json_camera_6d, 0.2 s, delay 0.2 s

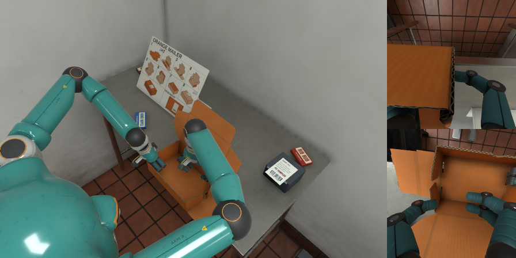R 9 168 980, 1 70 71, -79 -43 44, 48, tips 0 -33 130, 12 32 131, -12 32 131. L -157 151 1147, 23 51 83, -65 -56 52, 9, tips 0 11 125, 12 -16 128, -12 -15 128. Base. Camera 972, 2 -67 -74
{"right": {"position": [0.009, 0.168, 0.980], "rotation": [-0.611, 0.567, -0.552, -0.791, -0.429, 0.436], "gripper": 0.048, "thumb": [0.000, -0.033, 0.130], "index": [0.012, 0.032, 0.131], "middle": [-0.012, 0.032, 0.131]}, "left": {"position": [-0.157, 0.151, 1.147], "rotation": [-0.728, 0.653, -0.208, -0.647, -0.555, 0.522], "gripper": 0.009, "thumb": [0.000, 0.011, 0.125], "index": [0.012, -0.016, 0.128], "middle": [-0.012, -0.015, 0.128]}, "base": [0.000, 0.000, 0.000]}

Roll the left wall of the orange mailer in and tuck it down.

{"right": {"position": [-0.052, 0.104, 1.031], "rotation": [-0.458, 0.666, -0.589, -0.861, -0.498, 0.106], "gripper": 0.048, "thumb": [0.000, -0.033, 0.130], "index": [0.012, 0.033, 0.131], "middle": [-0.012, 0.032, 0.131]}, "left": {"position": [-0.157, 0.152, 1.148], "rotation": [-0.729, 0.652, -0.209, -0.647, -0.555, 0.523], "gripper": 0.000, "thumb": [0.000, 0.003, 0.123], "index": [0.012, -0.009, 0.126], "middle": [-0.012, -0.006, 0.126]}, "base": [0.000, 0.000, 0.000]}
